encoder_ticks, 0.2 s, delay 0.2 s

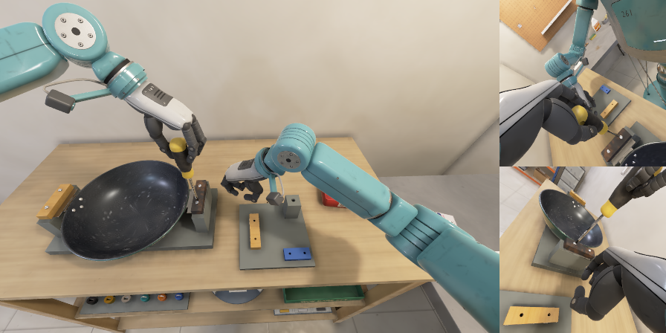R joints 54 20 -53 107 51 -79 3, 457 0 142, 0 0 -100, 49 87 0, 6, tips 17 32 106, 18 63 108, 6 43 75. L joints 103 42 -84 96 122 -73 -47, 456 116 300, 1 -1 -100, 17 99 0, 23, tips 16 -26 124, 23 -64 126, 6 -63 126. Torso joints 318. Base. Head -3 46. Camera 145 -4 575, 70 -4 -72, -5 -100 0
2662,2273,1449,3261,2629,1149,2087,6,17,32,106,18,63,108,6,43,75,3216,2530,1095,3136,3437,1214,1509,23,16,-26,124,23,-64,126,6,-63,126,318,0,0,2048,2015,2568

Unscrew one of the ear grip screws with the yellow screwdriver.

2662,2273,1449,3261,2629,1150,2087,6,17,31,107,18,62,108,6,43,75,3212,2537,1090,3148,3424,1230,1525,8,17,-47,119,22,-52,122,6,-54,122,318,0,0,2048,2014,2568
